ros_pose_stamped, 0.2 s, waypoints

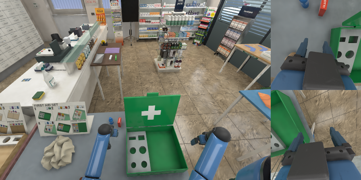R 364 -461 976, 17 -3 -98, -17 -98 0, 94. L 506 132 916, 34 -6 -94, -18 -98 0, 54. Base. Camera 114 -8 1732, 73 -6 -68, -8 -100 0
right_pose: {position: {x: 0.3639, y: -0.4613, z: 0.9756}, orientation: {x: 0.992, y: -0.086, z: 0.087, w: 0.007}}
right_gripper: {position: 0.0940}
left_pose: {position: {x: 0.5059, y: 0.1324, z: 0.9163}, orientation: {x: 0.981, y: -0.089, z: 0.172, w: 0.014}}
left_gripper: {position: 0.0540}
base: {forward: 0.0000, left: 0.0000, turn_left: 0.000}

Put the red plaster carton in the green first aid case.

right_pose: {position: {x: 0.3634, y: -0.4608, z: 0.9767}, orientation: {x: 0.992, y: -0.087, z: 0.087, w: 0.005}}
left_pose: {position: {x: 0.5749, y: 0.1169, z: 0.9063}, orientation: {x: 0.982, y: -0.086, z: 0.166, w: 0.014}}
base: {forward: 0.0005, left: -0.0004, turn_left: 0.000}
